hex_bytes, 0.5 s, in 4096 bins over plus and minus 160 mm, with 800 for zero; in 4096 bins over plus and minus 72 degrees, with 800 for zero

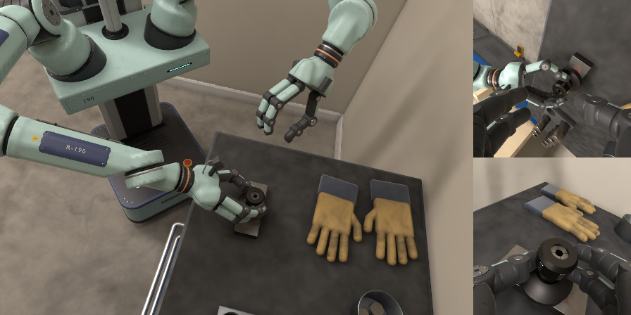R 97 742 345, 87 50 2, 16 -23 -96, 37, tips 0 -27 176, 15 37 178, -15 27 178. L 149 607 464, -46 71 -54, 78 61 13, 60, tips 0 42 177, 15 -41 178, -15 -41 178. Camera 816, 7 85 53, 100 -8 0

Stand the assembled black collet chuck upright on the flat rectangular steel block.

7917C86F8800800800B2080077F80E80085F80B80087780A8008017FF8008008009A6800800800800800800800800800
